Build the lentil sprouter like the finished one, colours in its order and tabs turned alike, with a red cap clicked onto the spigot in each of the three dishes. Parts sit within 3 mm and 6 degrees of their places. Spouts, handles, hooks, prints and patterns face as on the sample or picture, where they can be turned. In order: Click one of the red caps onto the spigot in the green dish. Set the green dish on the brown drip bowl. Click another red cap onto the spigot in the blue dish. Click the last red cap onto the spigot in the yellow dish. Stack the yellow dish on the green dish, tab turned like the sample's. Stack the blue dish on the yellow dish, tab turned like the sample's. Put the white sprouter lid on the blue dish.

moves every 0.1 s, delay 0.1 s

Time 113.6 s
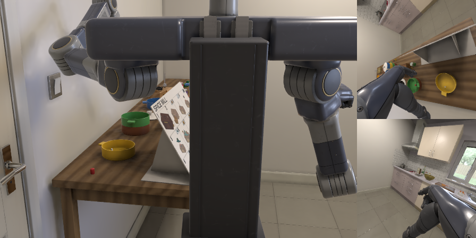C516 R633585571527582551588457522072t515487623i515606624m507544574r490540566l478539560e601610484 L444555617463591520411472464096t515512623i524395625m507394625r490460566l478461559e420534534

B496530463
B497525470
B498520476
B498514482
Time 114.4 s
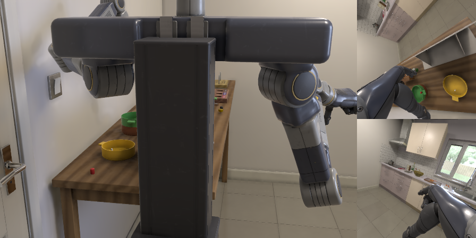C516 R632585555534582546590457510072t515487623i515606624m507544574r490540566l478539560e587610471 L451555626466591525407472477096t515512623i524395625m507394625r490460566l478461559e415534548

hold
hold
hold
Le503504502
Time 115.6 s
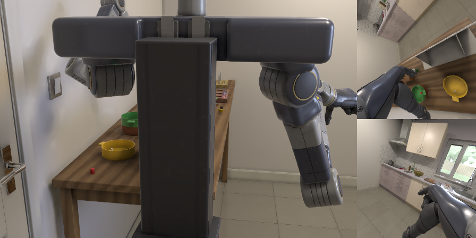C516 R632586555534582546590457510072t515487623i515606624m507544574r490540566l478539560e587610471 L451555626467591525407472477096t515512623i524395625m507394625r490460566l478461559e425547553

hold
hold
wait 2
Lm500502500
Li497499499m499520499
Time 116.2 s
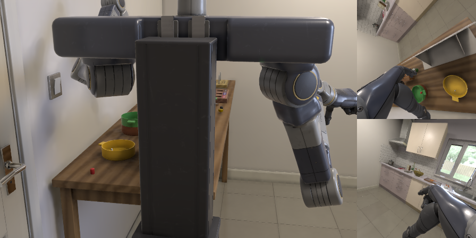C516 R632586555534582546590457510072t515487623i515606624m507544574r490540566l478539560e587610471 L451555626466591525407472477096t515512623i524395625m507394625r490460566l478461559e428549554

Li494499499m498544486
Li493498499m499554462
Li495497499m501540457
Lm501517469
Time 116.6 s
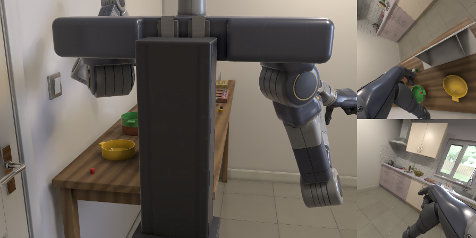C516 R633586555534582546590457510072t515487623i515606624m507544574r490540566l478539560e587610471 L451555626466591525407472477079t515512623i518397625m505440609r490460566l478461559e428549554

hold
Lm500501494
Lt500499500i500502501m500500496
L497506494501499499500t500491501i500514501
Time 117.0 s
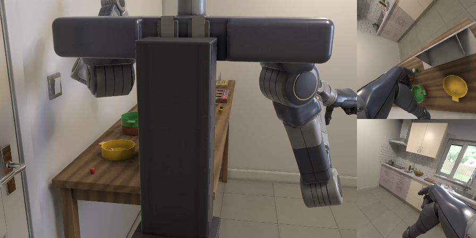C516 R632586555534582546590457510072t515487623i515606624m507544574r490540566l478539560e587610471 L451555626466591525407472477072t515512623i516395624m506457577r490460566l478461559e428549554

L493518488501497498500t500486501i500516501
L487530481502495498500t500485501i500512500
L483539474503494497500t500487500i500512500
L481545471504493496500t499487500i499513500
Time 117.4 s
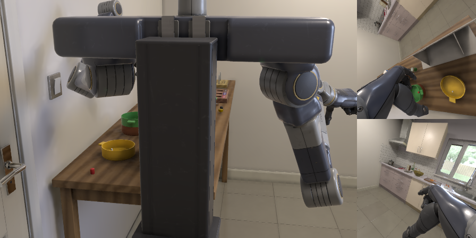C516 R633586555534582546590458510072t515487623i515606624m507544574r490540566l478539560e587610471 L449562621467591526407474472051t515499624i516411625m506456575r490460566l478461559e424559551

L480547470504492496500t500492500i500506500
L481546469504492497500t500494500i500503500m500500499r500500499
L481546469504492497500t500498500i500503500r500499500
L481547470504492497500t500497500r500499500
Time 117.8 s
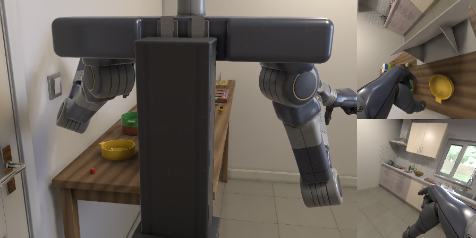C516 R632585555534582546590457510072t515487623i515606624m507544574r490540566l478539560e587610471 L439586607469591528411483459033t515486624i515421625m506456574r490460566l478461559e419589529

L481547470504493497500t500497500r500500501
L481547470504493497500t500496500i500504500r500501500
L482547470505492497500t500498500i500501500
L482548471505492498500t500496500i500504500r500500499
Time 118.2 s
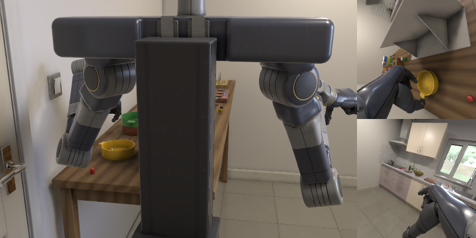C516 R632586555534582546590457510072t515487623i515606624m507544574r490540566l478539560e587610471 L431604596470590530415489449028t515484624i515424625m506457574r490460566l478461559e424603512

L483548472505492498500t499500500i500498500r500499500
L485543475504492498500t500501500
L488537479504493498500m500500501
L491528484503495499500
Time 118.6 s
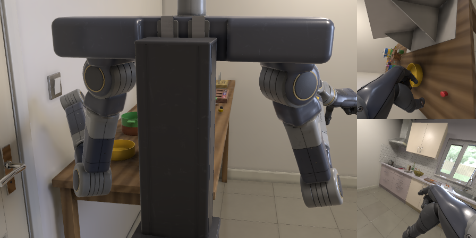C516 R633586555534582546590457510072t515487623i515606624m507544574r490540566l478539560e587610471 L423625584470589534422497438027t515482624i515424625m506457574r490459566l478461559e441614492

L493519489502496500500r500501500
L496511494
hold
hold
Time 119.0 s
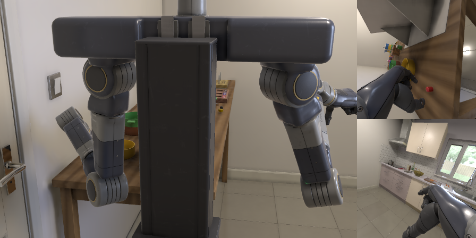C516 R633586555534582546590457510072t515487623i515606624m507544574r490540566l478539560e587610471 L420634579468588535425500433028t515483624i515423625m506457575r490460566l478461559e451615486

hold
hold
L500510499500500499500t500495500i500505500
L499520499
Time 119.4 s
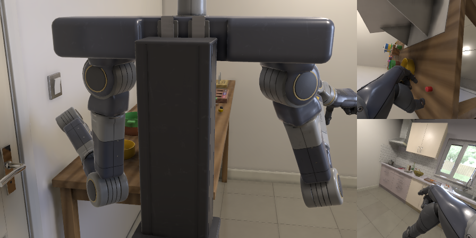C516 R633586555534582546590457510072t515487623i515606624m507544574r490540566l478539560e587610471 L420636579469588535425500433027t515482624i515424625m506457575r490460566l478461559e451615485

L499521499t500495500i500505500
L500517499t500496500i500505500
L500510499t500496500i500505500
L500503499t500496500i500505500
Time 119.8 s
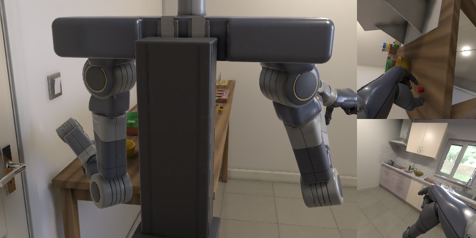C516 R633586555534582546590457510072t515487623i515606624m507544574r490540566l478539560e587610471 L420643579469588535425500433019t515477624i516430626m506457575r490460566l478461559e453616484

Lt500496500i500505500
Lt500496500i500505500
Lt500495500i500505500
Lt500495500i500505500
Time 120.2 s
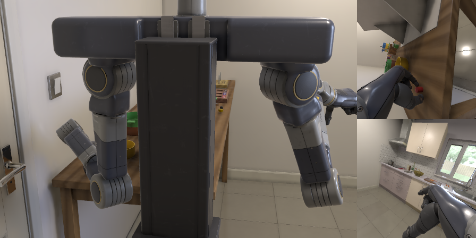C516 R633586555534582546590457510072t515487623i515606624m507544574r490540566l478539560e587610471 L420644579469588535425500433011t515472625i516436626m506457575r490460566l478461559e453616484

Lt500495500i500506500
Lt500495500i500506500
Lt500495500i501506500
Lt500497499i501504499m500500499
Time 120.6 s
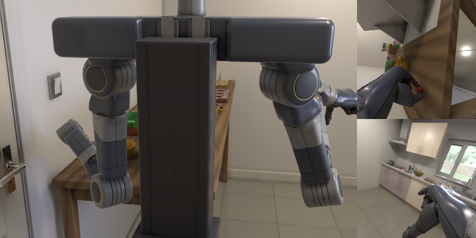C516 R633586555534582546590457510072t515487623i515606624m507544574r490540566l478539560e587610471 L420644579469588535425500433004t515468625i516441626m506457575r490460566l478461559e453616484

Lt500492497i501508496m500500497r500499498l501500499
Lt501488496i502512495r500500497l501500497
Lm500500497r500500497
Lt501488496m500500497r500500497l501500497
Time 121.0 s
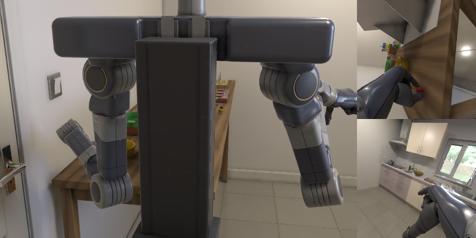C516 R633586555534582546590457510072t515487623i515606624m507544574r490540566l478539560e587610471 L420644579469588535425500433003t515467624i516442625m506456572r490460564l479461557e453616484

L500497499m500500497r500500497
L500483501m500500497r500500497l500500498
L501468505500499500500
L504460519m500500497r500500497l500500498
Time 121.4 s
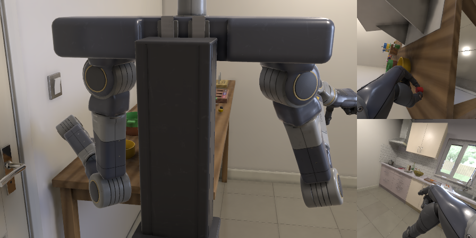C516 R633586555534582546590457510072t515487623i515606624m507544574r490540566l478539560e587610471 L420639580469588535426500433002t515466624i516442625m506456568r490460560l479461555e452616485

L507459535500498500500e458493526
L510469549500497500500m500500497r500499498l500499498
L511483556500497500500
L513494559501497500500m500499497r500499499l500499499
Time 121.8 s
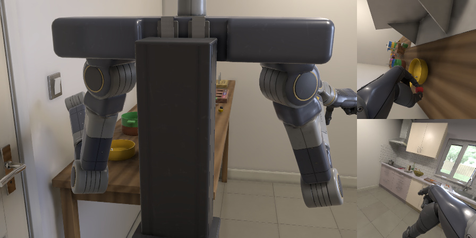C516 R632586555534582546590457510072t515487623i515606624m507544574r490540566l478539560e587610471 L424624597467589533428500431002t515466624i516442625m506456565r490460558l479460552e437612496

L513503558501497500500
L511511552501497500500t502489497r499499499l500499499
L509515543501497500500
L506515529501498500500
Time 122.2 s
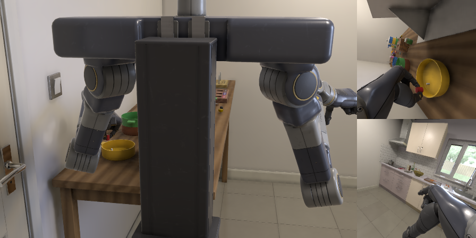C516 R633586555534582546590457510072t515487623i515606624m507544574r490540566l478539560e587610471 L429626622466589531431499427003t515466624i516442625m506455563r490459557l478459551e429604514

L504513517501498500500r500498499
L502508507
L500502501501500500500
L499500499
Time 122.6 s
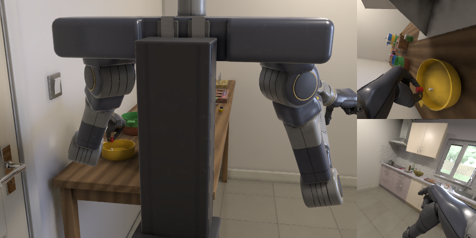C516 R633586555534582546590457510072t515487623i515606624m507544574r490540566l478539560e587610471 L431631629465589531433500426003t516466624i516442625m506455563r490457556l478459551e430601521

hold
hold
hold
L499510498501500498500
L498519497502500496500
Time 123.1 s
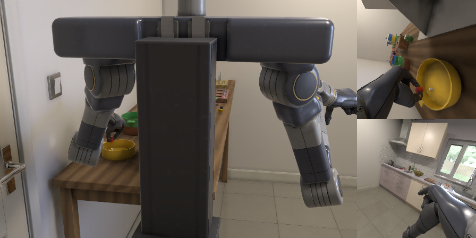C516 R632586555534582546590457510072t515487623i515606624m507544574r490540566l478539560e587610471 L430631629465588531433500426003t516466624i516442625m506455563r490457556l478459551e430601520

L498517498501500497500
L500511499
L501508499
L500508499
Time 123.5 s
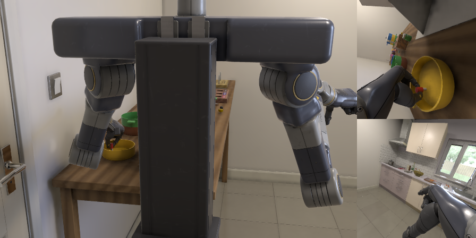C516 R632586555534582546590457510072t515487623i515606624m507544574r490540566l478539560e587610471 L430638629469589532433503426003t516466624i516442625m506455563r490457556l478459551e431603519

L500508499
L500506499
L500503499
hold
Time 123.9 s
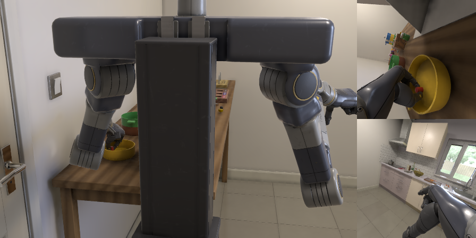C516 R633586555534582546590457510072t515487623i515606624m507544574r490540566l478539560e587610471 L430641629469589532433503426003t516466624i516442625m506455563r490457556l478459551e431603518

hold
hold
L500500499499500501500t501494498i500506498
L500499499498500502500t501500500i500500501
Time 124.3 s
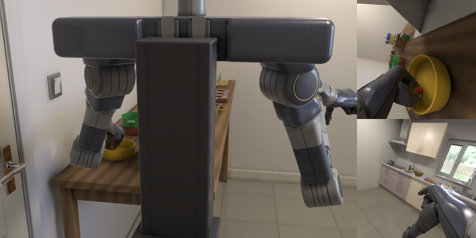C516 R633586555534582546590457510072t515487623i515606624m507544574r490540566l478539560e587610471 L430641629468589533433504426003t515466624i516442625m506455563r490457556l478459551e431603518

L500499499498500502500t500502500i500499500
L500498498t500503500i500498500
L500494498t500504500i500497499
L500489498t500504500i500494499m500500502r500501502l500501501
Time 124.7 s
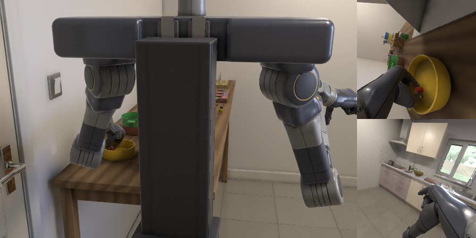C516 R633586555534582546590457510072t515487623i515606624m507544574r490540566l478539560e587610471 L430641629466589531433500426006t516469624i516440626m506455563r490457556l478459551e431603519

L500487499t499502500i499495500m500503504r500500504l501503503
L500489499i499497500m500501507r500501504l501502505
L500493499m500500504r500502506
Lm500500503r500502505l500500502
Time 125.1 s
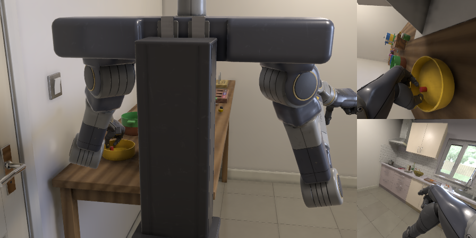C516 R632586555534582546590457510072t515487623i515606624m507544574r490540566l478539560e587610471 L430636628466589531433500426011t515472624i515434625m506457568r490458560l479461555e431602519

Lm500500502r500501504l500500502
Lm500500502
Lt500496500i500504500m500499505r500500502l501500503
Li500505500
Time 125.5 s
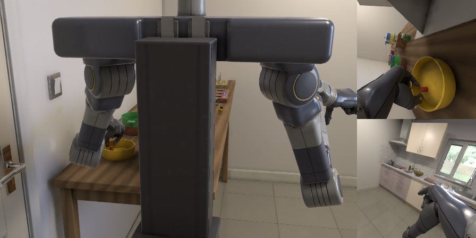C516 R632586555534582546590457510072t515487623i515606624m507544574r490540566l478539560e587610471 L430636628466589531433500426011t515472624i515434625m506457571r490460565l478461557e430602519

Lt500496500i500505500
L500500499t500496500i500505500l500500501
Lt500496500i500505500
Lt500496500i501505500
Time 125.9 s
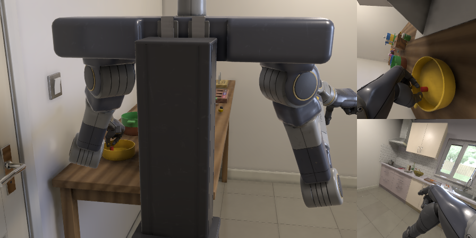C516 R632586555534582546590457510072t515487623i515606624m507544574r490540566l478539560e587610471 L430636628466589531433500426003t515466624i516441626m506456575r490460566l479461559e431602519

Lt500496500i501505500
Lt500496500i501505500
Lt500496500i500505500
Lt500496500
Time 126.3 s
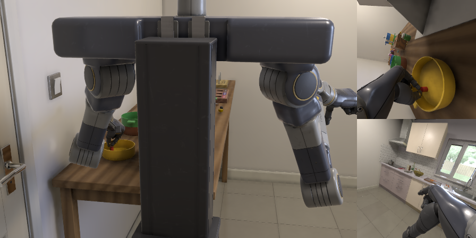C516 R632586555534582546590457510072t515487623i515606624m507544574r490540566l478539560e587610471 L430636628466589531433500426000t515461624i517446626m506456575r490460566l479461560e431602519

hold
Lt500495498i501507498m500500499r500500499l500500499
Li501506498m500500497r500500497l500499498
L500500499l501500497
Lm500500497r500500497l501500497
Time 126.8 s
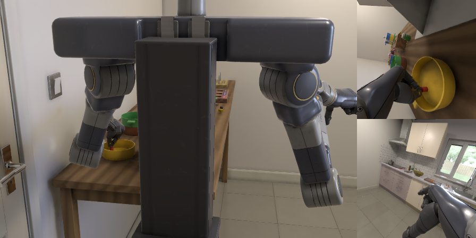C516 R632586555534582546590457510072t515487623i515606624m507544574r490540566l478539560e587610471 L430636628466589531433500426000t515461624i517450625m506456573r490460565l478461559e431602519

L500502499t500495499i500502499m500500498l500499498
L500503499i500501500m500500499l500499500
L500505499t501493498i501504498
L500507498m500500499r500499499l501500500
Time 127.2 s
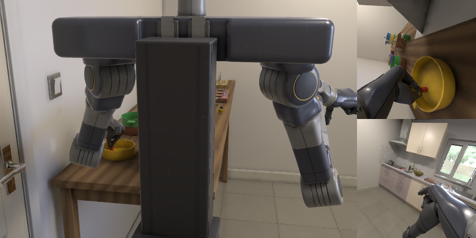C516 R633586555534582546590457510072t515487623i515606624m507544574r490540566l478539560e587610471 L430637629466589531433501426000t515461625i517450625m506456570r490460562l479460556e431602519

L500508498t501490497i502508497l500500499
L500510498t501488497i501509497m500500497r500499498l500500498
L499512498t502487496i502510496m500500497r500500497l500500498
L499514497t502485496i502511496m500500497r500500497l500499498
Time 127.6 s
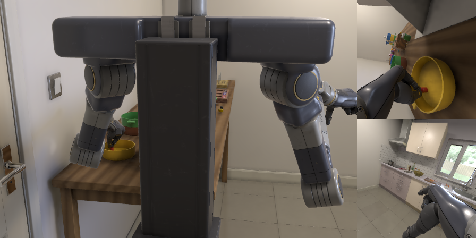C516 R633586554534582546590458510072t515487623i515606624m507544574r490540566l478539560e587610471 L430638629466589532433501426000t514462625i517452625m506456569r490459561l479460555e431603519

L499516497t502486495m500500497l500499498
L499519497t502486495m500500497r500499498l500499498
L499521497l500499498
L499523496m500499498r499499498
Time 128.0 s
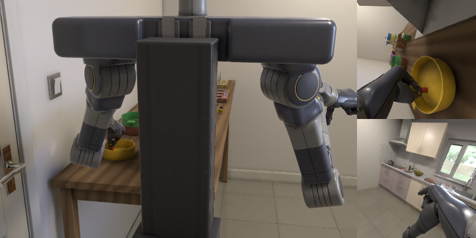C516 R633586554534582547590458510072t515487623i515606624m507544574r490540566l478539560e587610471 L430638629466588533433502426000t514461625i518451625m506456565r490459558l478459553e431603519

L499526496
L499528496r499499499
L498502502500500500500r500499499
hold
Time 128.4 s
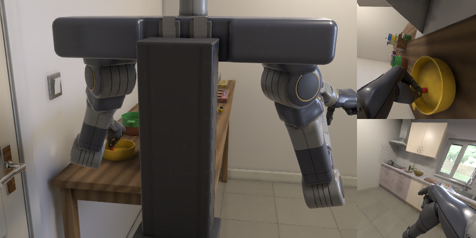C516 R633586554534582547590458510072t515487623i515606624m507544574r490540566l478539560e587610471 L430638629466587534433503426000t514462625i518452625m506455563r490458556l478458551e431603519

hold
L499504498499500500500t501494499i498499500m500501504r500501503l501501502
R500499497 L499504497m500501506r500502505l501502504
Lt502492498i500503499m500501507r500502506l501502505
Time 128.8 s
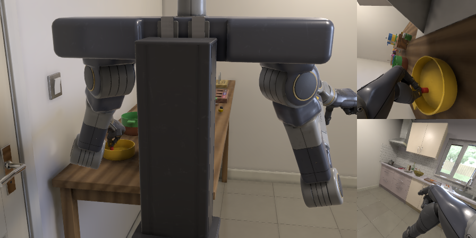C516 R633586555534582546590457510072t515487623i515606624m507544574r490540566l478539560e587610471 L430638630466588534433503426000t514461625i518452625m506455564r490457557l478458552e431603519

L499503500t503485495i502511496m500500501r500500501l500500501
L499500500m500500497r500499498l500499498
L499496499t502493498i500503499m500500497
L499494499t502497499i499499500m500500501r500500501l501500501
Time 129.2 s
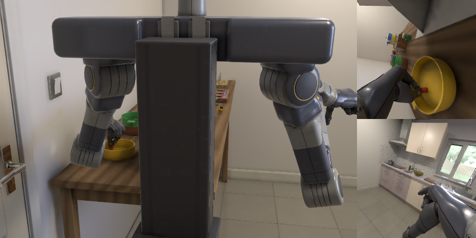C516 R633586555534582546590457510072t515487623i515606624m507544574r490540566l478539560e587610471 L430637630466588534433503426000t513460625i517451625m506456568r490458560l478460554e431603519

L500492499t502495499i500501500m500500504r500501504l501501503
L500494499t502491498i501506498r500501503
Lt502490497i501507498
Lt503488496i502510496m500500498r500500498l500500499
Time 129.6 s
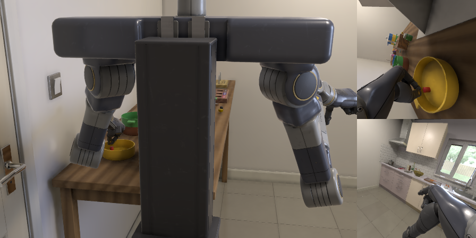C516 R632586555534582546590457510072t515487623i515606624m507544574r490540566l478539560e587610471 L430635630466588534433502426000t513460625i517449625m506456570r490459562l479460556e431603520

Lt503490497i502509497m500500497r500500497l500500498
Lt502498499i500499500m500500499r500500499l500500499
R500500499 Lm500500503r500500502l500500502
Lm500500504r500500504l500500503
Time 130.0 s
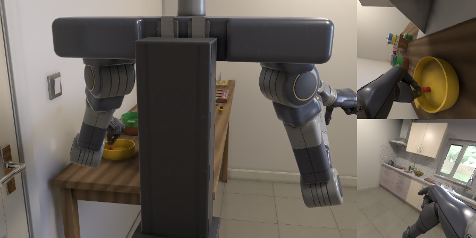C516 R632586555534582546590457510072t515487623i515606624m507544574r490540566l478539560e587610471 L430635630466588533433502426000t513461625i517450625m506456568r490459561l479460555e431602520

Lm500500504r500501504l500500503
Lm500500503
Lr500500502l501501502
hold
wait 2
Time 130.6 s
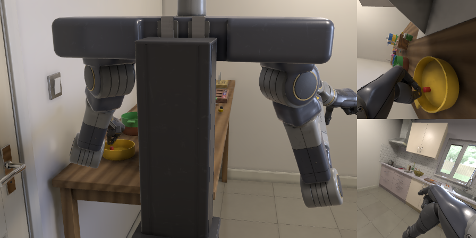C516 R632586555534582546590457510072t515487623i515606624m507544574r490540566l478539560e587610471 L430635630466588534433502426000t513462625i517450625m506456574r490460566l479461560e431602520

Lt501497499i500498500
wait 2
Lt501496499
Li500499500
L500495499t502498500i500497501
L500485499t501514503i498480504
L500474499t501538501i498459502
L500468499t501549497i499451498
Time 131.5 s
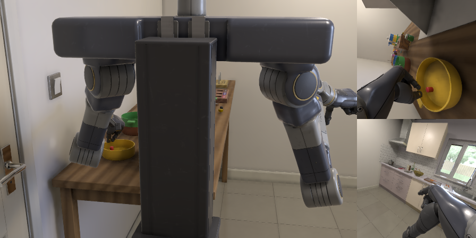C516 R632586555534582546590457510072t515487623i515606624m507544574r490540566l478539560e587610471 L430631630466588534433502426006t514469627i516439628m506456574r490460566l479461560e431602520

L500468499i500463494
L500475499
L500482499
L500491499i500496499
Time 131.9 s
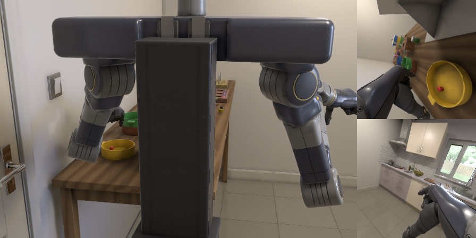C516 R632586555534582546590457510072t515487623i515606624m507544574r490540566l478539560e587610471 L430619630466588534433503426070t515512623i516398625m506456574r490460566l479461560e429600523

hold
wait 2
Lm500500501
Li501500500m499500507
Li504500500m499496525
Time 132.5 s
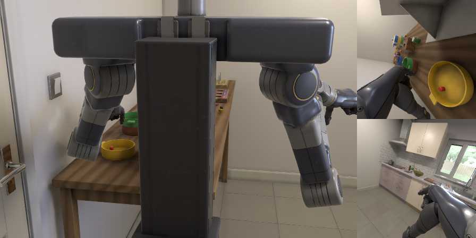C516 R632586555534582546590457510072t515487623i515606624m507544574r490540566l478539560e587610471 L430618630466588533433502426073t515513623i516394624m506456574r490460566l479461560e428599524

Li507500500m499472544
Li507500500m500448541
Lm500449523
Lm502464505
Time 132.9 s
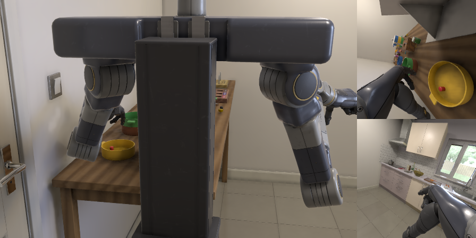C516 R632586555534582546590457510072t515487623i515606624m507544574r490540566l478539560e587610471 L430618630466588534433502426085t515513623i522394624m504431619r490460566l479461560e428599524

Lm501483500
hold
hold
Lt500499500
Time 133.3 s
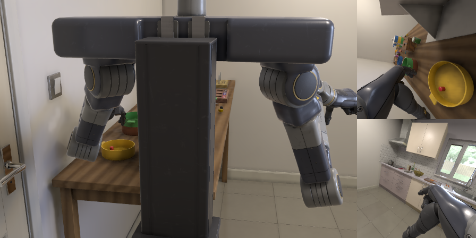C516 R632586555534582546590457510072t515487623i515606624m507544574r490540566l478539560e587610471 L430618630466588534433502426096t515512623i524394624m506394625r490460566l479461560e428599524

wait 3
L502500496499507501500t500487501i500513501m500508500
L505502492499515502500t500482501i500517501m500512500
L507504489498522503500t500484501i500515501m500512500
L509505487497527504500t500486500i500514500m500512500
